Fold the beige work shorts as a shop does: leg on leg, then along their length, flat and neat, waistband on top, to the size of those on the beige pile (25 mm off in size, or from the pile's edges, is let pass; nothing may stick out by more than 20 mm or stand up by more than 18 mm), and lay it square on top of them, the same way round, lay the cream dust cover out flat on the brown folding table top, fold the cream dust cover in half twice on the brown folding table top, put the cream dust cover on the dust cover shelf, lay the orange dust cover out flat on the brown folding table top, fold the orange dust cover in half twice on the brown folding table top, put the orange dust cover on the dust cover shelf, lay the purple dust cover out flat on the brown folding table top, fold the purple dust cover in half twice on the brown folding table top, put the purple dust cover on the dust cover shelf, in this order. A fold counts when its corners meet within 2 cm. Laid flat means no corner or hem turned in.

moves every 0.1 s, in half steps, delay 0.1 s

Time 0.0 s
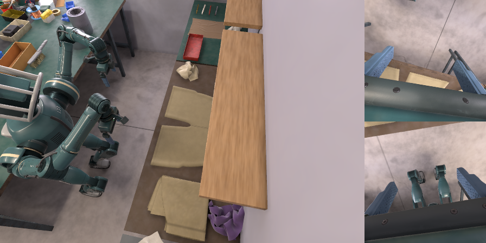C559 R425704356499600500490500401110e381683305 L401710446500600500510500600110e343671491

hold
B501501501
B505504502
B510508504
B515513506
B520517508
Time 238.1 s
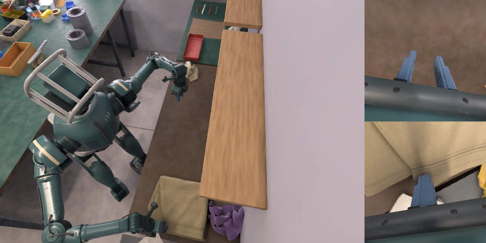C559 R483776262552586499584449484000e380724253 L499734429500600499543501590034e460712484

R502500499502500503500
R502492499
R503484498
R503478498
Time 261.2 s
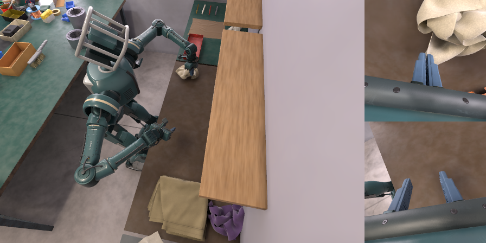C559 R485743386539564566586500449050e403709306 L520764509506600496556500583002e461707563

L498440476495512496500
L496440477495516496500
L495440475495520496500
L493440476495520496500e504480495
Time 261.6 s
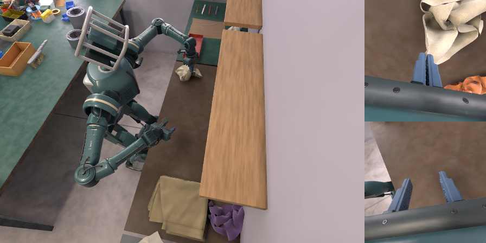C559 R485743386539564566586500449050e403709306 L519750504509599491566501575002e461704562

L492442474495518499500
L490440475495516499500
L490440475495516496500
L490440475495516496500
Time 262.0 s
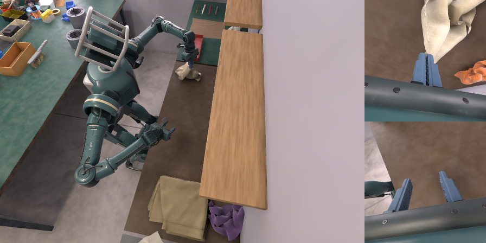C559 R485743386539564566586500449050e403709306 L517737499510599487575502566002e463700561

L492442474496516498500
L492442474496516498500
L490440475495516496500
L490438475495516496500
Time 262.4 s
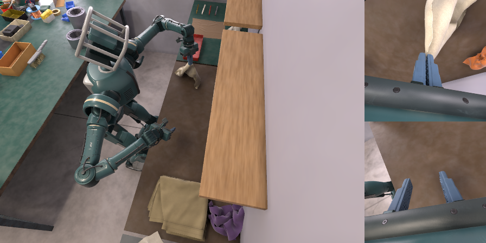C559 R485743386539564566586500449050e403709306 L515724493511598482583501556002e466697559

L492438474495518496500
L492440474495518496500e513476486
L492440474495520499500e513470483
L490440475492520498500
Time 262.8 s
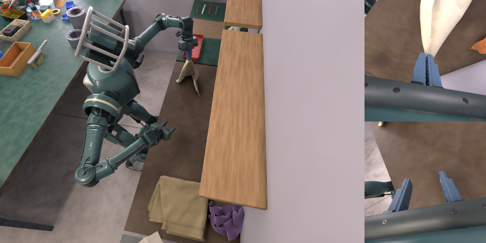C559 R485743386539564566586500449050e403709306 L513711488510597477590501544002e469691555

L492440474489520497500
L493440476489522497500
L491438477490524499500
L491440477490522499500
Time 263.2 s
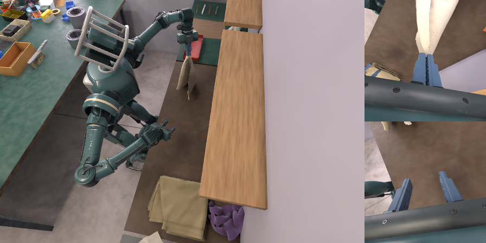C559 R485743386539564566586500449050e403709306 L511696482507594467596502526002e472687552

L489440476487522498500
L490442478487524498500
L491442480487524498500
L491444480487522498500
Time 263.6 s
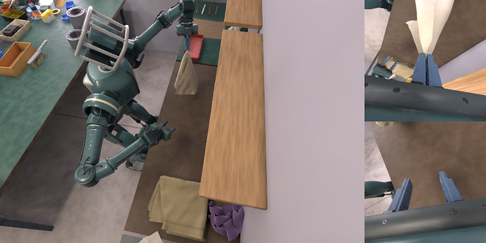C559 R485743386539564566586500449050e403709306 L509684478502591459599502511002e475683547

L491446480489522497500e509476479
L493452483490520499500
L495460487490518499500
L497472490493514500500
